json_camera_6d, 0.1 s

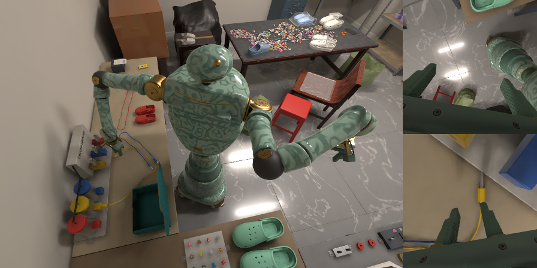R -547 123 1226, -7 65 76, -86 -43 28, 35. L 458 78 725, -1 56 83, -95 -27 17, 110. Base. Camera 1943, 1 -57 -82
{"right": {"position": [-0.547, 0.123, 1.226], "rotation": [-0.510, 0.630, -0.585, -0.857, -0.430, 0.284], "gripper": 0.035}, "left": {"position": [0.458, 0.078, 0.725], "rotation": [-0.321, 0.781, -0.536, -0.947, -0.270, 0.173], "gripper": 0.110}, "base": [0.000, 0.000, 0.000]}

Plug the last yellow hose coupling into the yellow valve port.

{"right": {"position": [-0.563, 0.131, 1.241], "rotation": [-0.614, 0.570, -0.546, -0.784, -0.519, 0.341], "gripper": 0.035}, "left": {"position": [0.458, 0.078, 0.725], "rotation": [-0.321, 0.781, -0.536, -0.947, -0.270, 0.173], "gripper": 0.110}, "base": [0.000, 0.000, 0.000]}
